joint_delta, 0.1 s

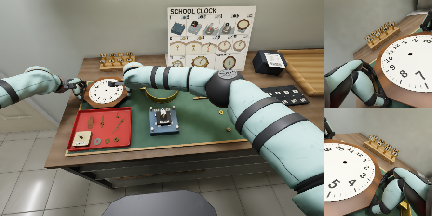R joints 89 12 -85 57 71 -59 99, 610 107 20, -5 25 -97, 100 0 -5, 18, tips 12 19 90, 14 61 92, 5 37 62. L joints 66 67 -72 83 86 -42 53, 608 298 21, -5 -25 -97, -100 0 6, 18, tips 12 -18 90, 14 -61 91, 5 -37 62. Torso joints 227. Base. Head -5 46. Camera 148 -5 521, 58 -6 -81, -8 -100 1

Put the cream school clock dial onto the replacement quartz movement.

R504500502503503496502501t501500500i499500500m500500500 L514504485507501503508501t502500500i499500500m500500499 B500500500
